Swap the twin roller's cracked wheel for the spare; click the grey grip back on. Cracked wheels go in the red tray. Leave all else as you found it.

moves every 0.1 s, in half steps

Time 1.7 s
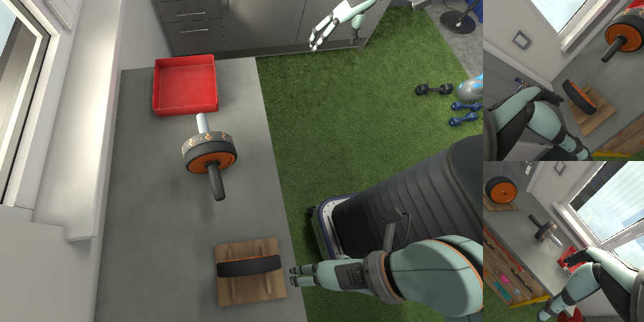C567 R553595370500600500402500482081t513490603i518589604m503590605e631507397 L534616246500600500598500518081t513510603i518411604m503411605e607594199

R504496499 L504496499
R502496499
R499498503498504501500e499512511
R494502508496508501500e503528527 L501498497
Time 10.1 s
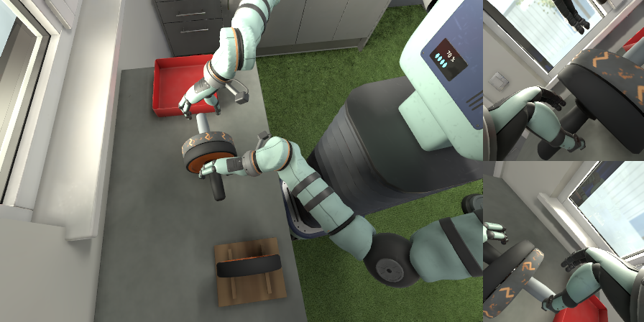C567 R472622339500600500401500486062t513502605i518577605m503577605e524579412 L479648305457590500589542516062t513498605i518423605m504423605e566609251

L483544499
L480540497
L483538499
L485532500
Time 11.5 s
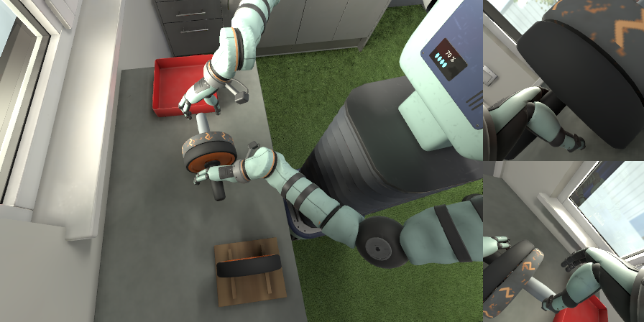C567 R472622339500600500401500486062t513502605i518577605m503577605e524579412 L473660305457590500589543516062t513498605i518424605m504423605e563608258

Lt501491500i500517500m500517500
Li501514502m499514502
Li500524496m500523493
Li500523494m501522491
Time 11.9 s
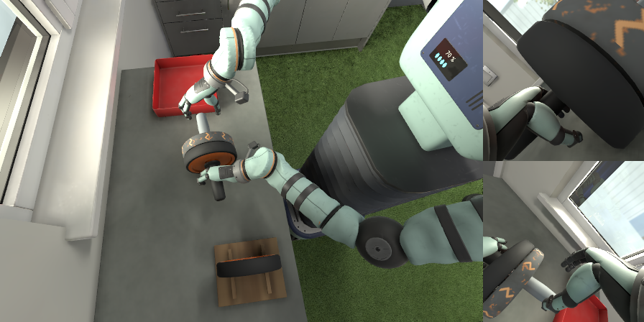C567 R472622339500600500401500486062t513502605i518577605m503577605e524579412 L473660305457590500589543516031t514490605i518447604m503446603e563608258

Li499523491m501521489
Li498520488m501518486
Li498515489m501516485
Li498514486m500514483
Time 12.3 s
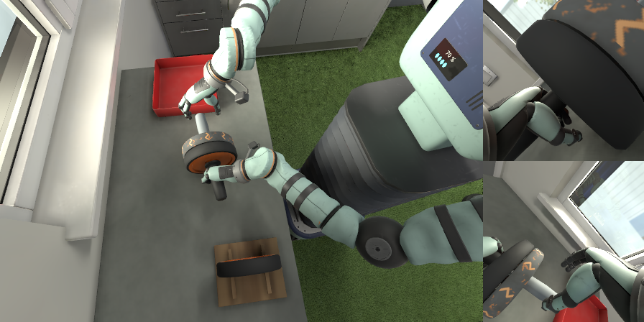C567 R472622339500600500401500486062t513502605i518577605m503577605e524579412 L473660305457590500589543516006t514489605i516471591m505470585e563608258

Li499512485m500510484
Li499509486m500505487
Lt500500499i500504490m500501490
Lt501488499i500498496m500498492
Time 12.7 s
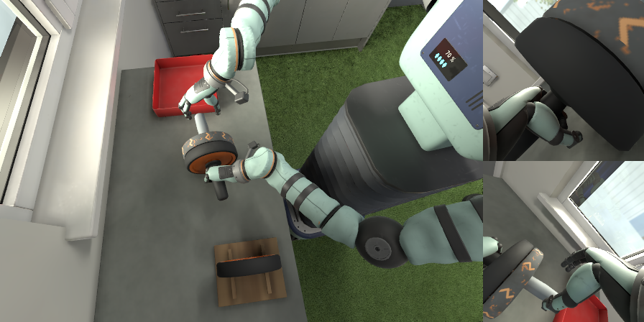C567 R472622339500600500401500486062t513502605i518577605m503577605e524579412 L473660305457590500589542516000t514490605i515480577m505477570e563608258

Lt502478500i501492501m500497493
Li501490503m500497493
Lt501487500i501490502m500497493
Li500495498m500498492
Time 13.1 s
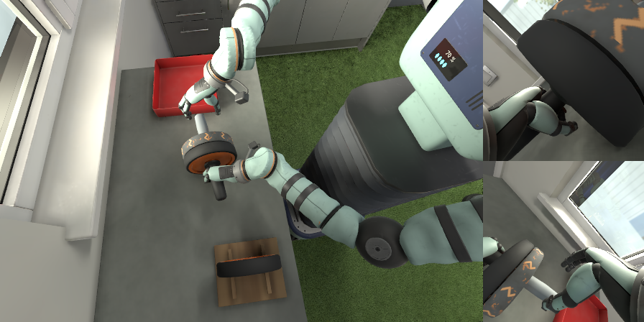C567 R472622339500600500401500486062t513502605i518577605m503577605e524579412 L473660305457590500589543516000t515474606i516470578m505474566e563608258

Li500497497m500499490
Lt500496499i500498498
hold
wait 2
L502480499
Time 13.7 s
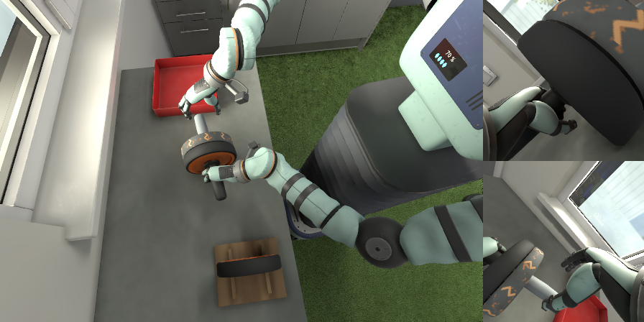C567 R472622339500600500401500486062t513502605i518577605m503577605e524579412 L473660305457590500589543516000t516471605i517466575m504473565e563608258

L502462499
L500452494504506501500e492484467
L500450487511512501500e492478452
L499456484515516502500e495478447
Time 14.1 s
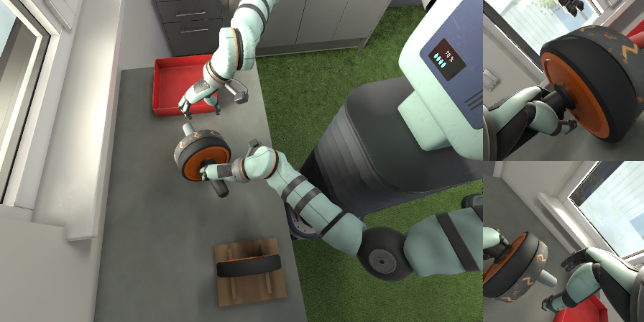C567 R472622339500600500401500486062t513502605i518577605m503577605e524579412 L472653304457590504590542513000t516471605i517465576m504474565e562606252

L499464482516518504500e498478451
L499474484513516502500
L500474487511512501500
L502482493509506502500
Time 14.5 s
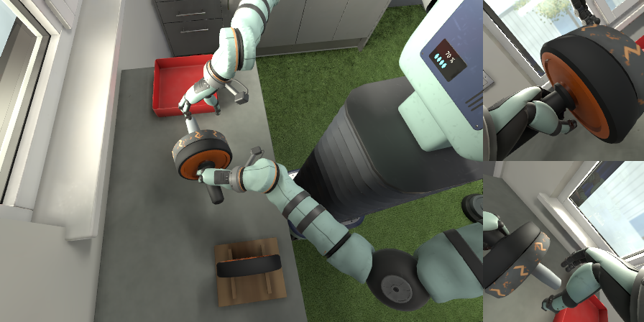C567 R472622339500600500401500486062t513502605i518577605m503577605e524579412 L472647302457589516590543506000t516471605i517465576m504474565e562602243

hold
hold
hold
hold
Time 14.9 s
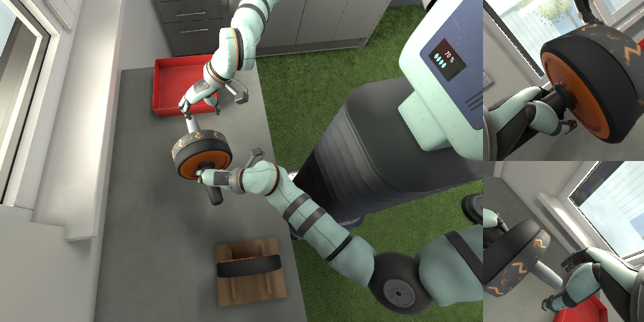C567 R472622339500600500401500486062t513502605i518577605m503577605e524579412 L471647301457588518590543506000t516471605i517465576m504474565e562602242

R505510494502500501500t500501500i500497500m500497500 L504492501506506500500
R504524493507500502500t500503500i500495500m500495500 L507490502511512501500
R504538493i500495500m500495500 L507488504516518504500
R504546493502500501500t500503500 L507488504518524503500
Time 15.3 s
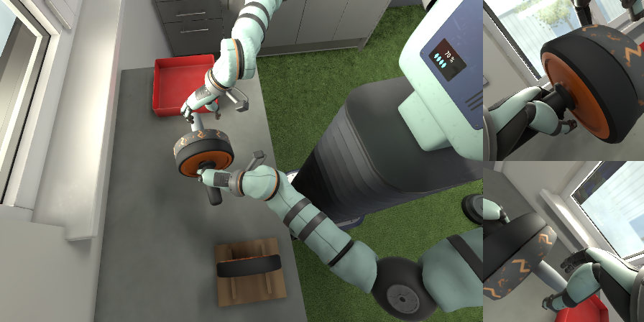C567 R472628338500600503401500486056t513504605i518572605m504573605e524582410 L472646303457586527590544501000t516471605i517465576m504474565e563601240

R505548496t500503500m500498500 L509490503515522502500
R504544499t500503500i500499500 L509490502511516503500
R502536501i500497500m500498500 L507492502507508502500
R504526501t500516498i500488499m500494499
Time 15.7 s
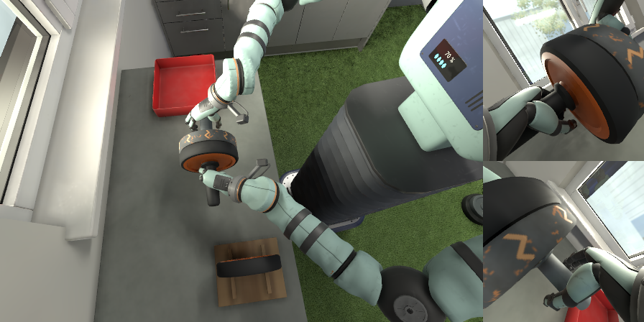C567 R472638337499600503401500486051t513507605i518570605m504571605e525587408 L473646304460584538589546494000t516471605i517465576m504474565e564600237

R504514501t500501500i500498500m500499500
Ri500504500m500502500
hold
hold
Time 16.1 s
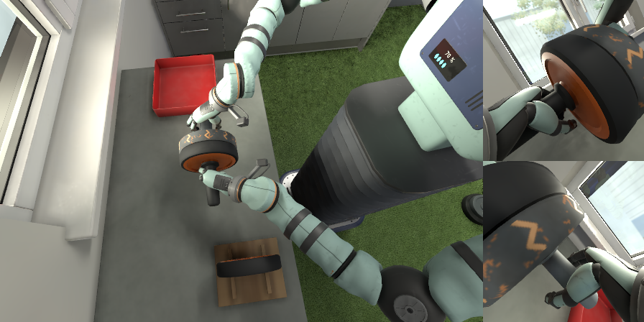C567 R472640338499600503401500486048t513509605i518569605m504570605e526588408 L473646304460583538589546494000t516471605i517465576m504474565e564600237

Rt500502500i500496500m500497500
Rt500504499i500495500m500495500
Ri500495500m500495500
Rt500505500i500495500m500495500
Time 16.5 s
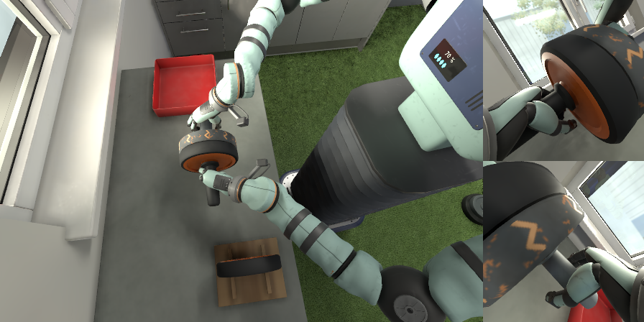C567 R472640337499600503401500486043t513511604i518566605m504567605e526588408 L473646304460583538589546494000t516471605i517465576m504474565e564600237

Ri500495500m500495500
Rt500504500i500495500m500495500
Rt500504500i500496500m500495500
Rt499504500i500496500m500495500
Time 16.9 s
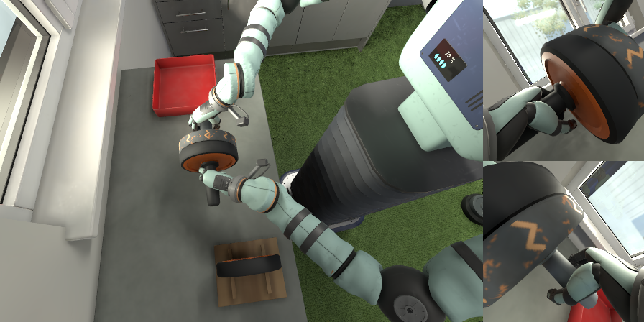C567 R472640338499600503401500486031t513516604i518560605m504560605e526588408 L473646304460583538589546494000t516471605i517465576m504474565e564600237

Rt499504500i500496500m500495500
Rt500504500i500496500m500495500
Rt500505500i500496500m500495500
Rt500505500i500496500m500495500
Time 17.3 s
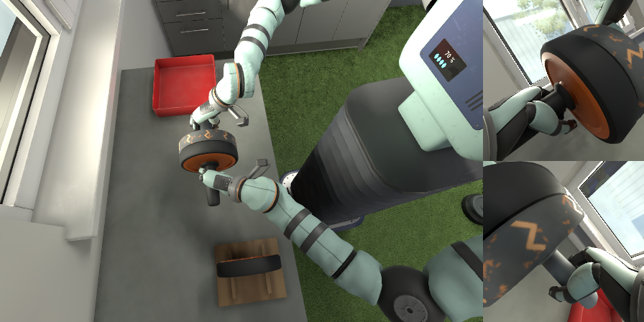C567 R472640338499600503401500486022t513520604i518555605m504555605e526588408 L473646304460583538589546494000t516471605i517465576m504474565e564600237

Rt500505500i500495500m500495500
Rt500505500i500495500m500495500
Rt500505500i500495500m500495500
Rt500501500i501500500m500495500
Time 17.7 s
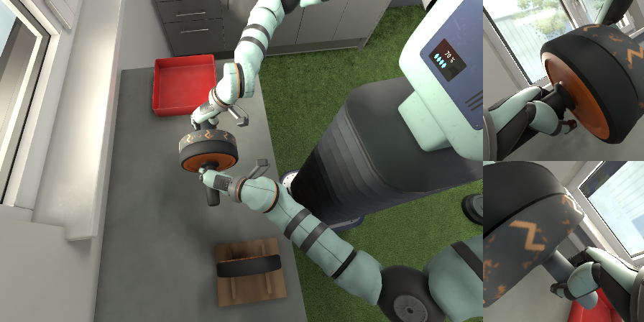C567 R472640338499600503401500486011t513526605i518551606m504548605e526588408 L473646304460583538589546494000t516471605i517465576m504474565e564600237

Rt500499500i500500499m500495500
Rt501510498i499493498m500498499
Rt503527489i498481493m500493496
Rt506540476i498473486m501489492
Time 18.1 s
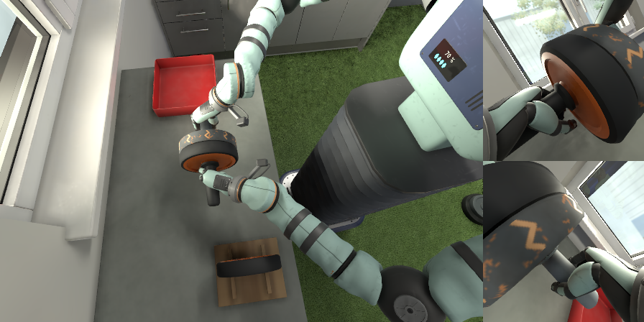C567 R472640338499600503401500486006t513528604i517549605m504543605e526588408 L473646304460583538589546494000t516471605i517465576m504474565e564600237

Rt507540472i500471482m501489492
Rt507537475m501492495
Rt505534478i499476487
Ri499478488
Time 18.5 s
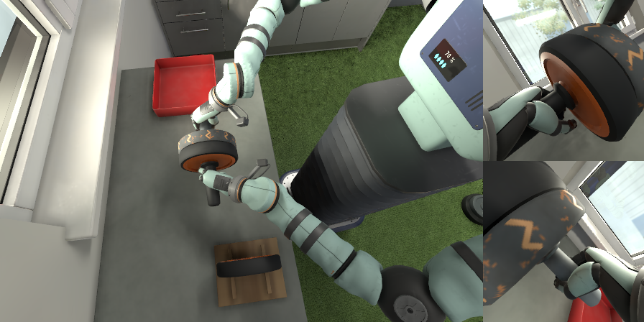C567 R472640338500600503401500487000t514535601i517544602m504538601e526588408 L473646304459583538589546494000t516471605i517465576m504474565e564600237

R504496499 L504494499501502498500
R504496499501498502500
hold
R502494501
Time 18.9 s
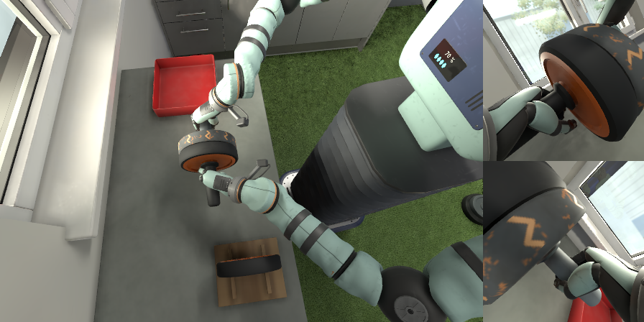C567 R472640337500600504401500486000t514535601i517544602m505538601e526588408 L473646304460583538589546494000t516471605i517465576m504474565e564600237

R502494508
R501494516
R500494527
R498494534
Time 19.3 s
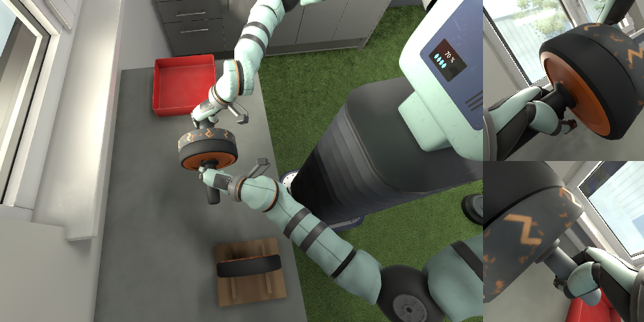C567 R472640340499600504401500486000t514535601i517544602m505538601e527588410 L473646304460584538589545494000t516470605i517465576m504474565e563600237

R497494532
R500494521 L504494499502500499500
R501494512
R503496503
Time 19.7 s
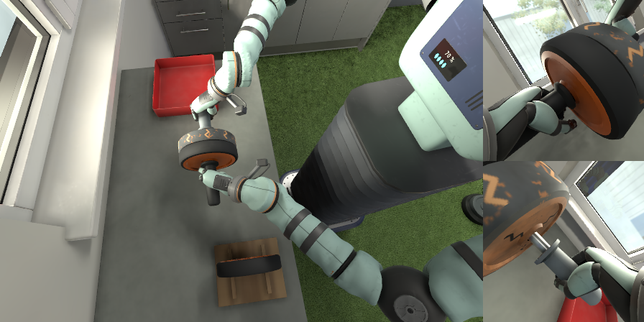C567 R471640345499600504401500486000t514535601i517544602m505538601e528587414 L473646304460583538589545494000t516470605i517465576m504474565e564600237

hold
hold
R502494514
R499494532
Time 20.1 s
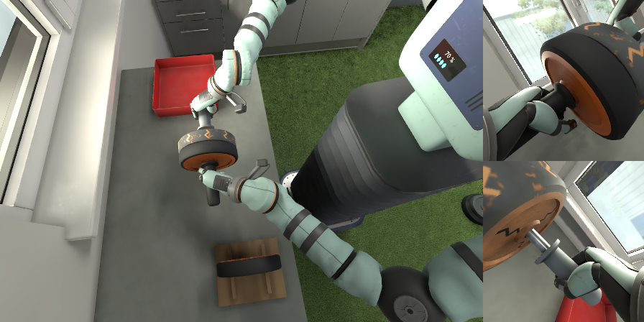C567 R471640347499600504401500486000t514535601i517544602m505538601e528587415 L473646304460583539589545494000t516470605i517465576m504474565e564600237

R495492554e511480536
R494492571e516474547
R495492576m500493495
R504492572
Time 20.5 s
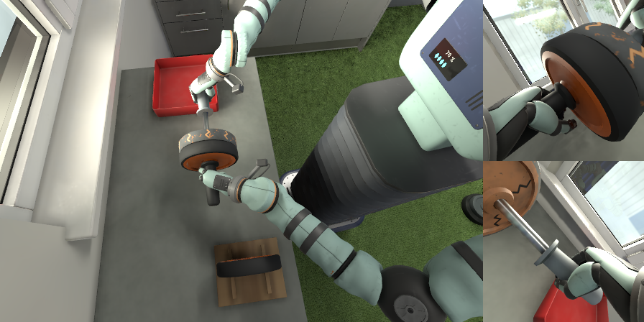C567 R469639363499600503401499486000t513536601i517544602m504538600e532582425 L473646304460583538589545494000t516471605i517465576m504474565e564600237

R542496550
R581500520
R589512482498500499500t505532479i499477487m501495497
R580526451493500498500
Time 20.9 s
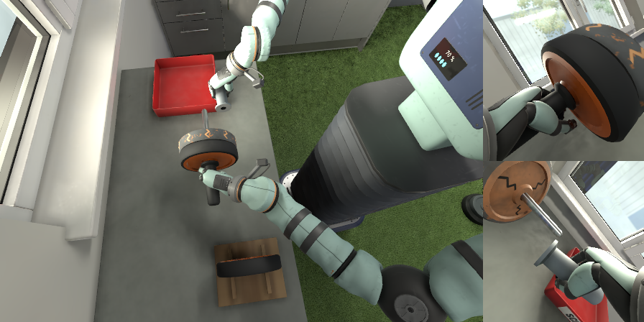C567 R484641364499600502401499486000t513536601i517544602m503538600e539582434 L473646304460583538589545494000t516471605i517465576m504474565e564600237

R566538433491500498500
R554544428491500498500
R542550438493500498500e499550461
R531554455495500497500
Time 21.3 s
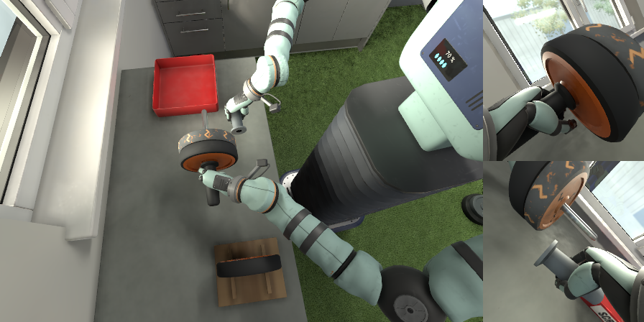C567 R493651352500600497401500486000t512536601i517544602m503537600e540593427 L473646304460584538589545494000t516471605i517465576m504474565e564600237

R518554476496500499500
R510550493
R506540498
R502530501
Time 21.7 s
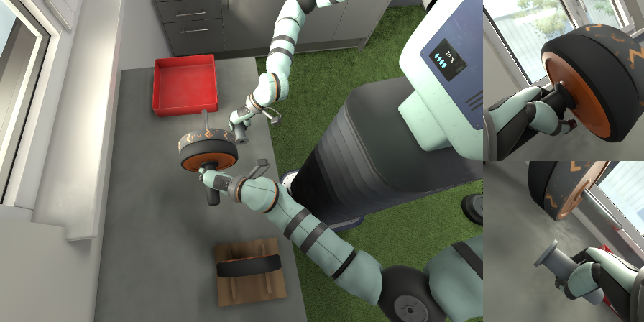C567 R496663349501600495401500486000t512536601i517544602m503537600e542600423 L473646304460584538589545494000t516471605i517465576m504474565e564600237

R502514499
R502502499
hold
hold
Rt503525486i499482491m501496498
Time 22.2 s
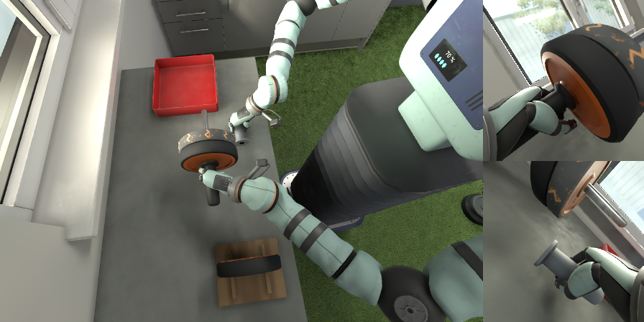C567 R495665349501600495401500486000t512536601i517544602m503537600e543601422 L473646304460583538589545494000t516471605i517465576m504474565e564600237

Rt501509497i500494498m500499500
Rt500499500i500501500m500501500
hold
Rt500500499i500501500m500502500
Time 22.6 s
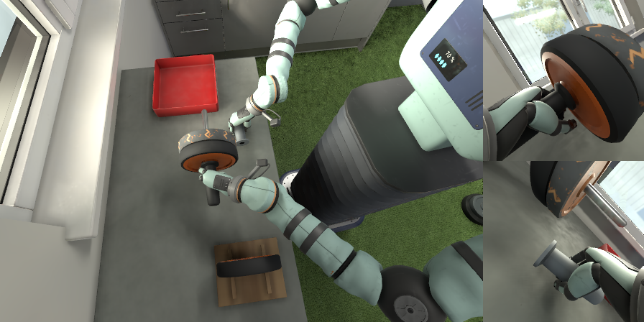C567 R495665349501600495401500486000t512533601i517546603m503539600e543601423 L473646304460584538589545494000t516471605i517465576m504474565e564600237

Rt500499500i500501500m499502500
Rt500494501i500506501m498509501
Rt500483502i500517502m499518503
Rt500477503i500522502m499522504
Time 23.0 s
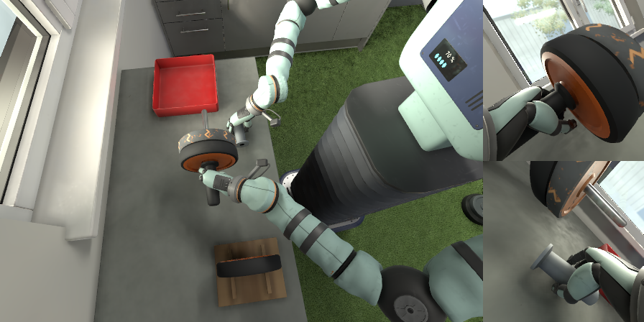C567 R495665349501600495401500486012t512526602i517554604m501548602e543601423 L473646304460583538589545494000t516471605i517465576m504474565e564600237

Rt500477502i500522501m500524503
Rt500480501i500519501m502523502
Rt500481500i500518500m502521501
Ri500512499m502516500
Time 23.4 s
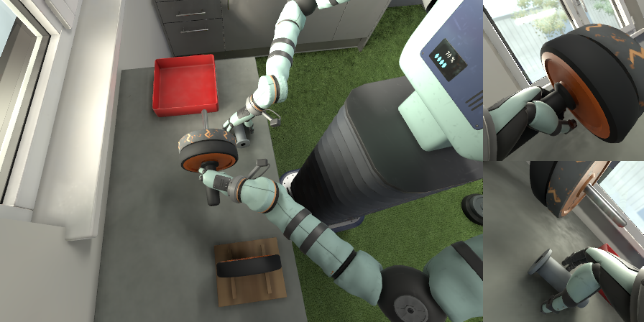C567 R495665349501600495401500486074t512496605i518585605m503581606e543601423 L473646304460583538589545494000t516471605i517465576m504474565e564600237

Ri500505499
hold
hold
R504494499
R504482499
